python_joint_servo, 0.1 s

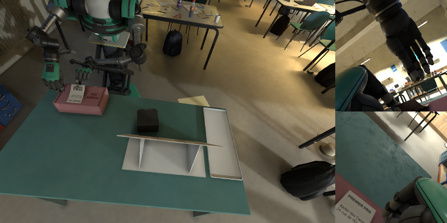R joints 67 23 -52 92 35 -83 40, 608 -54 932, 1 1 -100, 99 15 1, 0, tips 14 43 124, 22 53 126, 4 51 125, -12 51 122, -28 53 109. L joints 67 19 -102 102 -39 -100 111, 538 -13 899, 87 3 -50, -48 -20 -85, 0, tips 15 -39 124, 17 -50 125, 6 -45 63, -10 -43 56, -22 -42 51. Torso joints 230. Base. Camera 1165 472 1557, -62 6 -78, -7 99 13
right.servo_j([1.163, 0.409, -0.912, 1.598, 0.607, -1.453, 0.705])
right.gripper.move(0.000)
right.move_thumb(0.014, 0.043, 0.124)
right.move_index(0.022, 0.053, 0.126)
right.move_middle(0.004, 0.051, 0.125)
right.move_ring(-0.012, 0.051, 0.122)
right.move_little(-0.028, 0.053, 0.109)
left.servo_j([1.175, 0.337, -1.774, 1.785, -0.673, -1.739, 1.942])
left.gripper.move(0.000)
left.move_thumb(0.015, -0.039, 0.124)
left.move_index(0.017, -0.050, 0.125)
left.move_middle(0.006, -0.045, 0.063)
left.move_ring(-0.010, -0.043, 0.056)
left.move_little(-0.022, -0.042, 0.051)
torso.move(0.230)
base.move(0.000, 0.000, 0.000)

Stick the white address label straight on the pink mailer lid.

right.move_thumb(0.015, 0.046, 0.123)
right.move_index(0.021, 0.050, 0.125)
right.move_little(-0.028, 0.052, 0.109)
left.servo_j([1.142, 0.330, -1.792, 1.764, -0.703, -1.748, 1.964])
left.move_thumb(0.016, -0.048, 0.122)
left.move_index(0.018, -0.046, 0.123)
left.move_ring(-0.011, -0.042, 0.056)
